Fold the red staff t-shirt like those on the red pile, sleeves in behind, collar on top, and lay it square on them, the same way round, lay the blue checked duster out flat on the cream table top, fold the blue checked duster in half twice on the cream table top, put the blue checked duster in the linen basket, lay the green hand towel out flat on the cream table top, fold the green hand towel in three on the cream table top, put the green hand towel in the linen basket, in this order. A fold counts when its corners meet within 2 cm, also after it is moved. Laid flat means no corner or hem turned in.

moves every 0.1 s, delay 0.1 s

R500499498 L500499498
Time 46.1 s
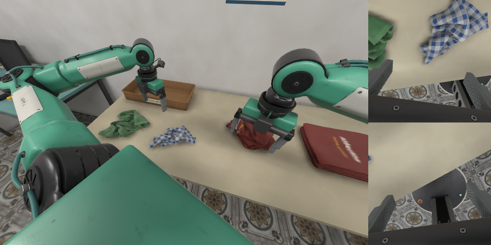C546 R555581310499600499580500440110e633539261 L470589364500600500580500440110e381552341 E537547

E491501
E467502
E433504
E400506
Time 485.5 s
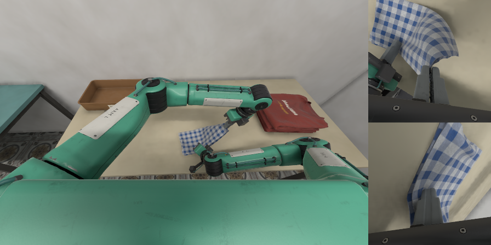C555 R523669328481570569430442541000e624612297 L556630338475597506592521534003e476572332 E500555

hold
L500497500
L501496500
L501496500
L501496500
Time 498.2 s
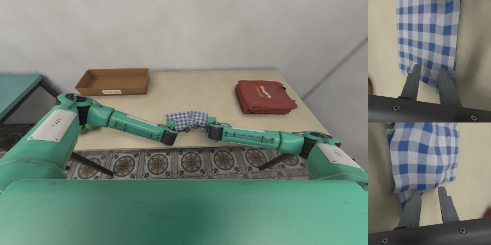C555 R541667368500571571500429571027e627607300 L485667362500570571500571430027e403585327 E500555

R501500484 L499500484
R501500480 L499501481500500500503
R500500478 L498501480
R500500477 L498501479
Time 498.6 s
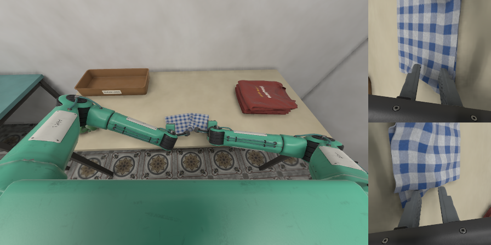C555 R541667361500571571500429571027e628608297 L485667356500570571500571430028e402586327 E500555

R501500478 L498501480499500500500e500503499
R501500478 L498502480e500503499
R501500478 L498501479e500505498
R500500478 L498501479e500506498
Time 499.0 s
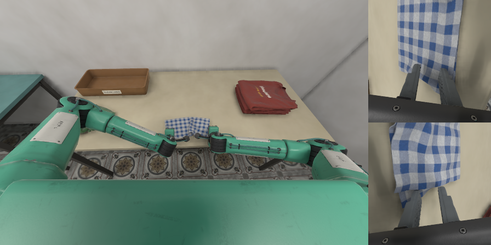C555 R542667352500571571500429571027e630609293 L484667348500570571500571430028e402588326 E500555

R500500478 L498502479
R501500478 L498501480
R501500479e504500495 L498501480
R500501481 L498502482
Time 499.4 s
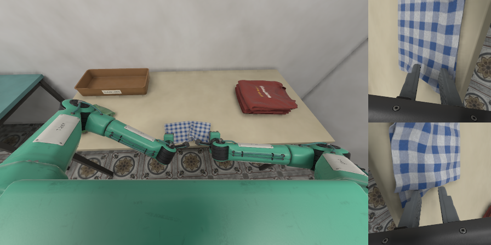C555 R542667343500571571500429571027e632610290 L484666340500570571500571430029e402590325 E500555

R500501485 L499502485
R500500488 L499501489
R500500493 L499501493
hold
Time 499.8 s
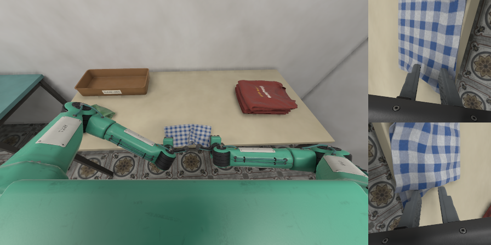C555 R542667338500571571500429571027e633611288 L484666335500570571500571430028e402593324 E500555

hold
hold
R500495498 L499496497
R500489496 L499490496500500500500
R500486492503500500500 L498487492503500500497e501496502
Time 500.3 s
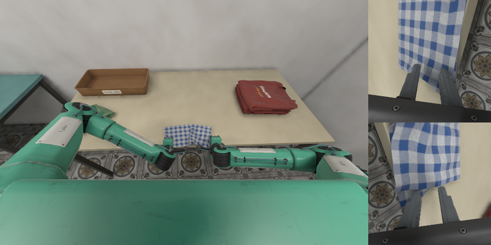C555 R543667337500571571500429571027e633611288 L483666334500571571500571429029e402593324 E500555

R500488487506500500500 L497489486506500500500
R501494480509500500500 L496494480508500500500
R502499477510500500500 L495499477510500500500
R501503478510500500500 L494504477511500500500e505525490
